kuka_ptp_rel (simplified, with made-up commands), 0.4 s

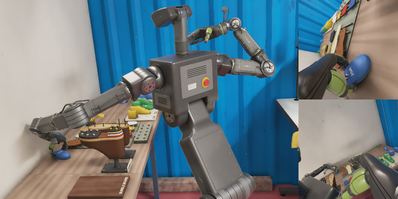R joints 131 118 -58 139 -21 71 -117, 129 -206 486, -11 91 -40, 98 16 8, 96, tips 15 -12 123, 21 106 124, 4 106 125, -13 107 122, -28 104 102. L joints 21 75 -35 68 -55 62 62, 433 515 14, 37 7 -93, -18 98 0, 45, tips 15 -18 124, 24 -79 125, 6 -77 125, -9 -40 61, -21 -40 55. Torso joints 462. Base. Camera -1081 1007 694, 78 -56 -29, -61 -79 -9

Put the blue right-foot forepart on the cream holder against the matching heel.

L: PTP_REL {A1 0.40, A2 1.51, A3 0.28, A4 1.60, A5 0.28, A6 0.39, A7 1.47}
L: GRIP(30.8)
L: SET_ring({ring_x 0.0, ring_y -0.5, ring_z -1.3})
L: SET_little({little_x -0.1, little_y -0.6, little_z -1.0})
